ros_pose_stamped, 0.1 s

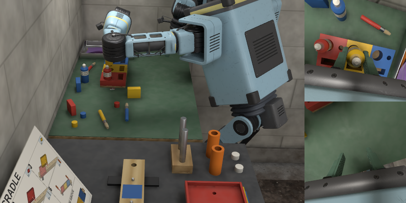R 293 143 141, 21 15 -97, 57 -82 0, 54. L 505 341 115, 23 21 -95, 68 -73 0, 36. Base. Camera -846 1510 898, 58 -64 -50, -73 -68 3
right_pose: {position: {x: 0.2933, y: 0.1433, z: 0.1413}, orientation: {x: -0.946, y: -0.296, z: -0.124, w: 0.040}}
right_gripper: {position: 0.0544}
left_pose: {position: {x: 0.5054, y: 0.3410, z: 0.1145}, orientation: {x: -0.918, y: -0.364, z: -0.146, w: 0.057}}
left_gripper: {position: 0.0364}
base: {forward: 0.0000, left: 0.0000, turn_left: 0.000}

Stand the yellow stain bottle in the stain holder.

right_pose: {position: {x: 0.2934, y: 0.1432, z: 0.1415}, orientation: {x: -0.946, y: -0.296, z: -0.124, w: 0.040}}
left_pose: {position: {x: 0.5054, y: 0.3411, z: 0.0995}, orientation: {x: -0.918, y: -0.364, z: -0.146, w: 0.057}}
left_gripper: {position: 0.0311}
base: {forward: 0.0000, left: 0.0001, turn_left: 0.000}
